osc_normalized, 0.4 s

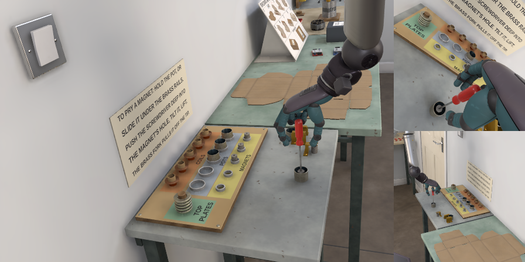R 445 -16 100, 5 3 -100, 99 9 6, 44, tips 15 17 124, 24 76 125, 7 76 125, -10 41 65, -21 39 59. Base. Camera 242 772 554, 46 -77 -44, -88 -44 -15

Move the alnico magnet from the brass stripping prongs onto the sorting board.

[0.011, -0.119, 0.078, -0.002, 0.002, 0.014, 0.19, 0.001, 0.035, 0.001, 0.000, -0.032, 0.000, 0.000, -0.024, 0.000, 0.000, 0.000, 0.000, 0.000, 0.000, 0.000, 0.000, 0.000, 0.000]
